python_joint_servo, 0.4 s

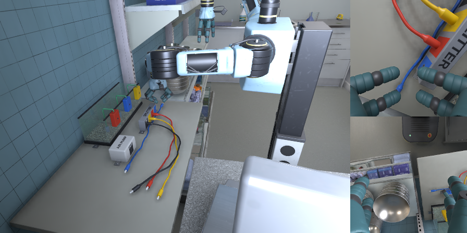R joints 155 45 -116 121 -41 90 156, 317 -141 1245, 0 0 -100, 0 100 0, 112, tips 19 -66 131, 19 66 131, -19 66 131, -19 -66 131. L joints 90 25 -102 87 91 -79 -80, 493 77 971, -1 1 -100, 79 61 0, 20, tips 19 18 109, 19 -19 109, -19 -18 109, -19 18 109. Torso joints 771. Base. Camera 51 945 1465, 33 -79 -51, -93 -36 -5
right.servo_j([2.699, 0.780, -2.019, 2.117, -0.724, 1.568, 2.721])
right.gripper.move(0.112)
right.move_thumb(0.019, -0.066, 0.131)
right.move_index(0.019, 0.066, 0.131)
right.move_middle(-0.019, 0.066, 0.131)
right.move_ring(-0.019, -0.066, 0.131)
left.servo_j([1.578, 0.431, -1.784, 1.524, 1.591, -1.377, -1.395])
left.gripper.move(0.020)
left.move_thumb(0.019, 0.018, 0.109)
left.move_index(0.019, -0.019, 0.109)
left.move_middle(-0.019, -0.018, 0.109)
left.move_ring(-0.019, 0.018, 0.109)
torso.move(0.771)
base.move(0.000, 0.000, 0.000)

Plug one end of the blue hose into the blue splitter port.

right.servo_j([2.697, 0.783, -2.022, 2.123, -0.727, 1.563, 2.723])
left.servo_j([1.563, 0.288, -1.785, 1.365, 1.605, -1.380, -1.770])
left.move_thumb(0.019, 0.019, 0.109)
left.move_index(0.019, -0.018, 0.109)
torso.move(0.773)
